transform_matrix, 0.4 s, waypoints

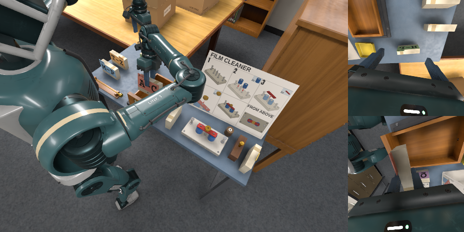R 387 15 187, -20 -20 -96, 94 23 -24, 28. L 519 258 244, 0 0 -100, 0 100 0, 110. Base. Camera 74 -459 771, 40 38 -83, 76 -65 7
right matrix: -0.266 0.944 -0.198 0.387 0.954 0.227 -0.197 0.015 -0.141 -0.241 -0.960 0.187; gripper: 0.028
left matrix: -1.000 -0.001 0.000 0.519 -0.001 1.000 0.000 0.258 0.000 0.000 -1.000 0.244; gripper: 0.110
base: 0.000 0.000 0.000

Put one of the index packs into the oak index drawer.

right matrix: -0.266 0.940 -0.213 0.376 0.954 0.224 -0.201 0.029 -0.141 -0.256 -0.956 0.154; gripper: 0.001
left matrix: -1.000 -0.001 0.000 0.519 -0.001 1.000 -0.001 0.257 0.000 -0.001 -1.000 0.244
